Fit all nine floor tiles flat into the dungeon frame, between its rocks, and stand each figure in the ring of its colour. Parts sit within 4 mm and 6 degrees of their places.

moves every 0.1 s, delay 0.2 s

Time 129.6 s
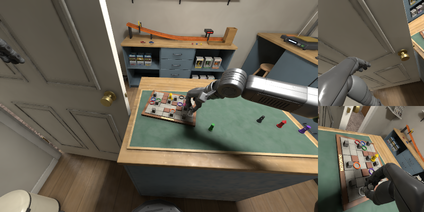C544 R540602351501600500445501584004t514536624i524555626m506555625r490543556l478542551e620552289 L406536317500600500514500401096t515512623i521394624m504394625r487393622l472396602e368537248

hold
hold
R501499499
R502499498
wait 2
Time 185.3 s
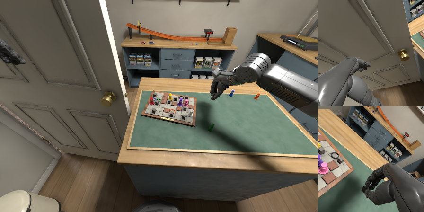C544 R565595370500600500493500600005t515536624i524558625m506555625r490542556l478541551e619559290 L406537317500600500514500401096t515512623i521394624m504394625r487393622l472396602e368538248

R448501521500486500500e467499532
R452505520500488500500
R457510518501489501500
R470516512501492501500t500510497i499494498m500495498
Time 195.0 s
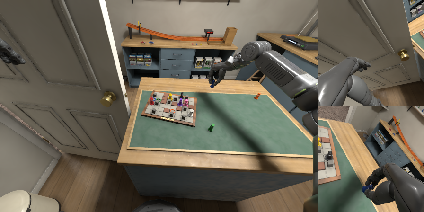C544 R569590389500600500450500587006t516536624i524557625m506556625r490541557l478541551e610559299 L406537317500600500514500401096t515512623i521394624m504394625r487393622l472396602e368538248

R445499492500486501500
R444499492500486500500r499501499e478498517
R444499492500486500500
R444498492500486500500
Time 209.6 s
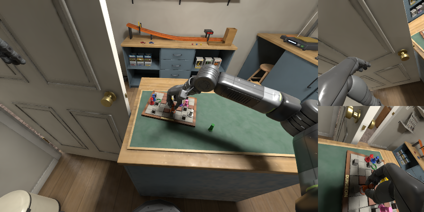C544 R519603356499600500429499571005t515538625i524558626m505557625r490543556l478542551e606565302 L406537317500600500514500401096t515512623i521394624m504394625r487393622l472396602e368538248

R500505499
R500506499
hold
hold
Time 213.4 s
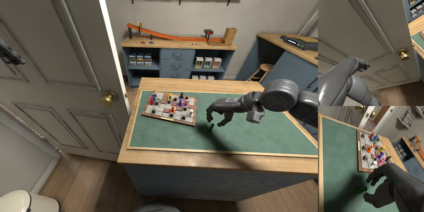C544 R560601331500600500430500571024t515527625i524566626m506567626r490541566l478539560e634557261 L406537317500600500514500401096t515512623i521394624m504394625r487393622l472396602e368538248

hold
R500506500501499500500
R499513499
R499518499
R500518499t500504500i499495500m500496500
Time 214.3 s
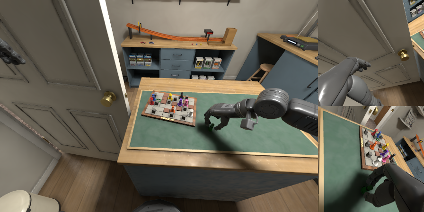C544 R560609332500600501429500571015t515531625i523562626m506562626r490541566l478539560e634558261 L406537317500600500514500401096t515512623i521394624m504394625r487393622l472396602e368538248

Rt500501500m500495500
Ri500499499m500495500
Rt501504499i499497499m500500499
Rt501510497i499496499m500499499r500500498l501500499
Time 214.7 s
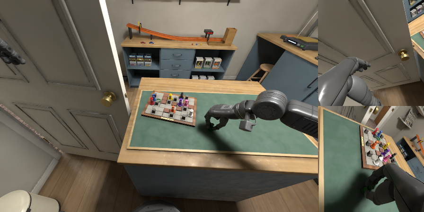C544 R560610332500600501429500571008t514533625i524556626m506557625r490541566l478539560e634558261 L406537317500600500514500401096t515512623i521394624m504394625r487393622l472396602e368538248

R500500500t501514495i498493498m499498498r500500497l501500497
Rt501511497i499494498
Ri498493497m500496498r500500497
Rr500500497l501501497
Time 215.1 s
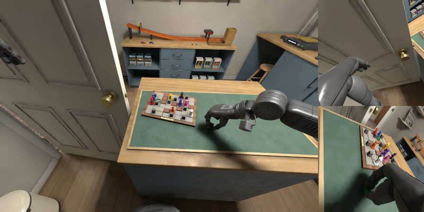C544 R560610332500600501429500571006t514536624i524556626m506557625r490541564l479539558e634558261 L406537317500600500514500401096t515512623i521394624m504394625r487393622l472396602e368538248

R500497500
R498486501i499493498r500500497
R494473504500501500500r500501497l500500498
R484464511500503500500
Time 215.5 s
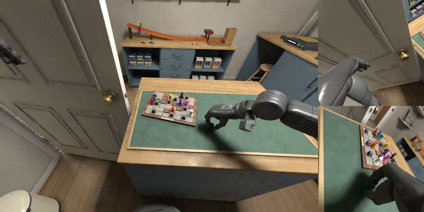C544 R560609332500600500429500571006t514535624i524556626m507556625r490541561l479540555e634558261 L406537317500600500514500401096t515512623i521394624m504394625r487393622l472396602e368538248

R474462519500505500500t502510497r500501497l500500498e487501537
R464469527500507500500e479502550
R458478531500508500500e472501555
R454487534500509500500r500501498l500501499
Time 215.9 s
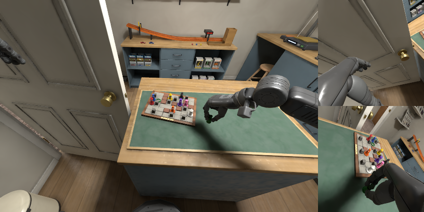C544 R553595337500600501433500574005t514535624i525555626m507556625r490541558l479540552e629558274 L406536317500600500514500401096t515512623i521394624m504394625r487393622l472396602e368538249

R455492534500509500500
R454497534500509500500t503511496
R455498533501509500500t503513496i498492497m499495498r500501499l500501500
R455500533501509500500t503514496
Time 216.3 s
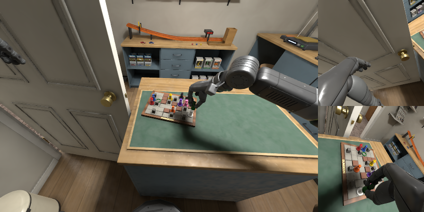C544 R535591351500600500442500582005t514535624i525555626m507556625r490542556l478541551e614559295 L406537317500600500514500401096t515512623i521394624m504394625r487393622l472396602e368538248

R455501533501509501500i497491497l500501500e455498534
R455505533501510500500
R457508532501509500500
R462516528501508500500
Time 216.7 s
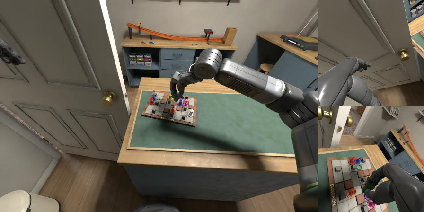C544 R517591364500600500453500588004t515536624i524556626m506556625r490543556l478542551e595559310 L406537317500600500514500401096t515512623i521394624m504394625r487393622l472396602e368538248

R469521524501507501500
R481522515
R492519507
R499511502501501500500
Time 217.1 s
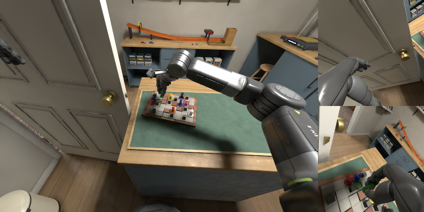C544 R502598375500600500463500593005t515536624i524556626m506556625r490543556l478542551e580562316 L406537317500600500514500401096t515512623i521394624m504394625r487393622l472396602e368538248

hold
hold
hold
hold
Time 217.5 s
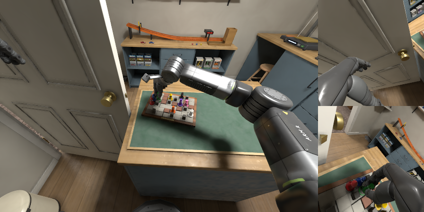C544 R500602376500600500464500593005t515536624i524556626m506556625r490543556l478542551e579563317 L406537317500600500514500401096t515512623i521394624m504394625r487393622l472396602e368538248

hold
R503499498
hold
hold
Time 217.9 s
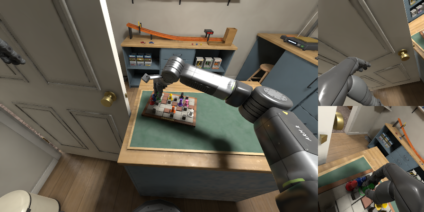C544 R501602376500600500464500593005t515536624i524556626m506556625r490543556l478542551e580564316 L406537317500600500514500401096t515512623i521394624m504394625r487393622l472396602e368538248

hold
R501501499501500504500
R502504499501500508500
R503505499501500507500
R502504499
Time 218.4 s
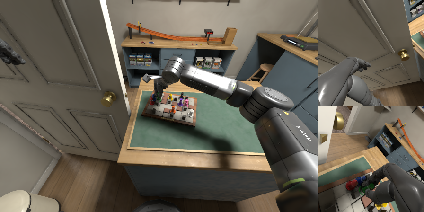C544 R501603376497600501464498593005t515536624i524556626m506556625r490543556l478542551e582565316 L406537317500600500514500401096t515512623i521394624m504394625r487393622l472396602e368538248

R500504499t502513496i498489496m500496499
R500506499
hold
hold
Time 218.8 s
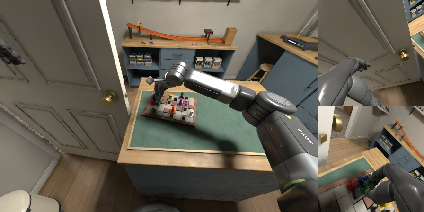C544 R501605376492600502464496593004t514536625i524556626m506556625r490543556l478542551e583567315 L406537317500600500514500401096t515512623i521394624m504394625r487393622l472396602e368538248

hold
Rt501507498i498495498m500498499
R501498499500501500500t501500500i499500500m500499500
Rt500499500i500501500m500501500
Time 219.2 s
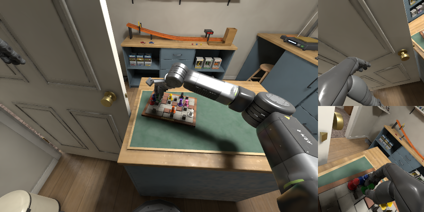C544 R501606376492600502464496593004t514536625i525555626m506556625r490543556l478542551e583568315 L406537317500600500514500401096t515512623i521394624m504394625r487393622l472396602e368538248

Rt500499500i500502500m500502500
R501497499t500498500i500502500m500503500
R501494499t500498500i500503500m500503500
R501484499t500493500i500510499m500509500r500498504l501498502e500489502
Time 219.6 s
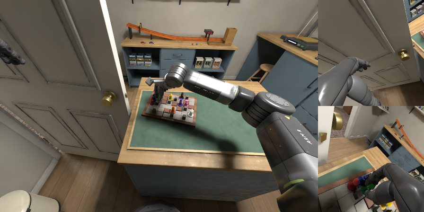C544 R501606376492600502465496594008t514534625i525558626m506557625r490543556l478542551e583567315 L406537317500600500514500401096t515512623i521394624m504394625r487393622l472396602e368538248

R501473499500499500500t501499500i499502499m500502500l500499502
R502460498t501495499i499506499m500506500r500498507l501498506
R503454496500499499500t501492500i499508500m500508500l500500504
R504452492499500496500t500489500i500511500m500511500r500499504l500499503
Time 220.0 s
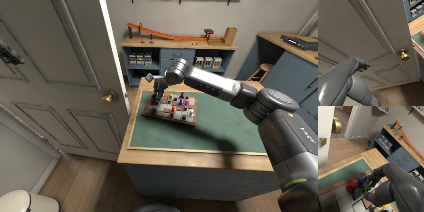C544 R501598376493600502464496593018t514530625i524563626m506563625r490541559l478541553e583562315 L406537317500600500514500401096t515512623i521394624m504394625r487393622l472396602e368538248

R505457487498500493500r500499503l500500502
R507463480498500494500r500500502
R511470473r500500502e511480495
R515478468l500500502
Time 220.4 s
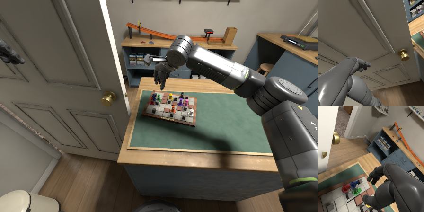C544 R502581372499600500464499593038t515520625i524574626m506573625r490540564l478540557e581552316 L406537317500600500514500401096t515512623i521394624m504394625r487393622l472396602e368538248

R516484465
R514492469
R511496477l501499501
R506499487
